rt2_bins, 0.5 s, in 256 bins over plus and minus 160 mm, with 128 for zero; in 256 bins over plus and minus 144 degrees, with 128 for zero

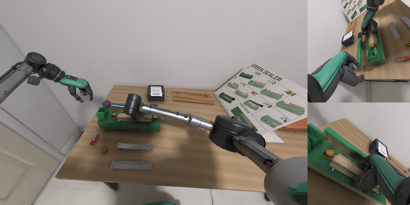R 526 11 59, 2 6 -100, 98 -20 1, 10, tips 18 30 106, 18 63 108, 7 45 63, -10 43 56, -22 42 51. L 616 253 143, 0 0 -100, -20 98 0, 14, tips 15 -26 124, 15 -67 126, 6 -44 75, -10 -40 66, -21 -39 60. Base. Head -10 33. Camera 149 -15 490, 74 -15 -66, -17 -98 2

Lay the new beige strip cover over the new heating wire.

0 128 128 125 129 128 128 223 128 123 130 127 136 131 128 128 128 128 128 128 128 128 128 128 128 128 128 128 128 216 128 128 128 128 128 128 128 128 128 128 128 128 128 128 128 128 128 128 128 128
